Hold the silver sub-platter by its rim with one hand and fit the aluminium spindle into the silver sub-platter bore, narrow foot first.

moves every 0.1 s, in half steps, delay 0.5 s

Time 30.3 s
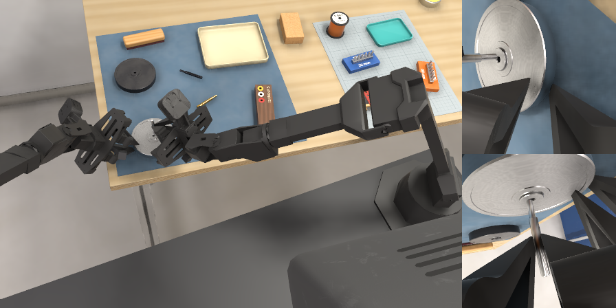C559 R472723401435550557435504424007 L463736389548578540436562455017

R497492497
R499498496503498503500
R501504496
R501504497
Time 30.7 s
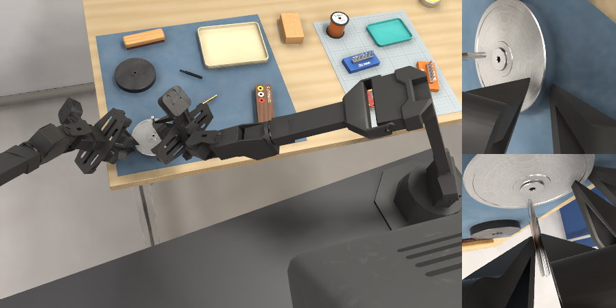C559 R473720402435549558435504424007 L463736389548578540436562455017

R499502498
hold
hold
hold
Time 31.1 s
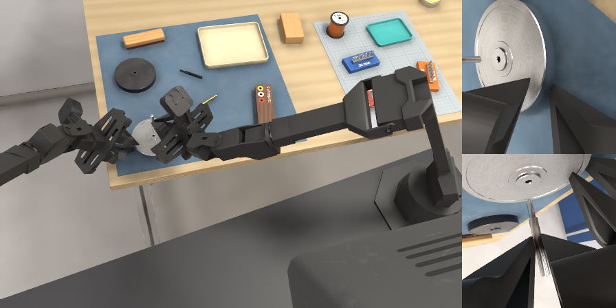C559 R472720402433546559435503424007 L463736389548578540436562455017

hold
hold
hold
hold
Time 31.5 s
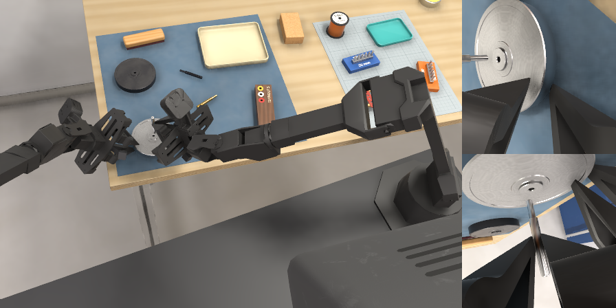C559 R473721402434546559435503424007 L463736389548578540436562455017

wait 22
R497490497
R496490495
R496490493503498503500
R494492494
hold
R497492497
R497490497501500504500
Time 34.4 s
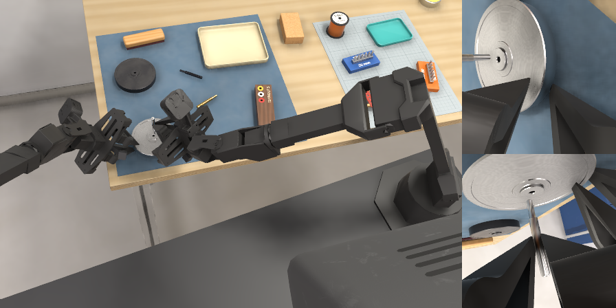C559 R473721402434546559435503424007 L463736389548578540436562455017

hold
hold
hold
hold
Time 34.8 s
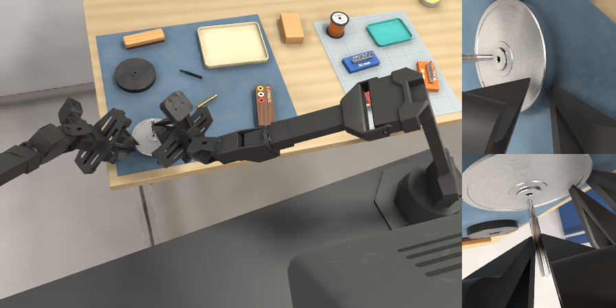C559 R472722401433546559436504424007 L463736389548578540436562455017

hold
hold
hold
hold
hold
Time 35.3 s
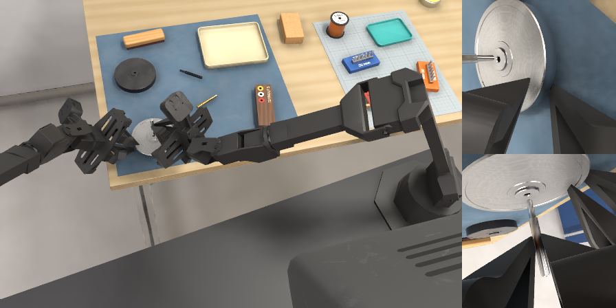C559 R472721401433545559435503424007 L463736389548578540436562455017

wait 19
R498488501504498501500
R496490501506496498500
hold
hold
hold
hold
hold
hold
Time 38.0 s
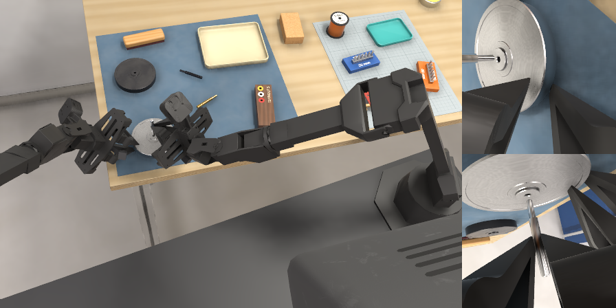C559 R472722401433545559436505423007 L463736389548578540436562455017

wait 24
R496490501503498503500
hold
hold
hold
hold
hold
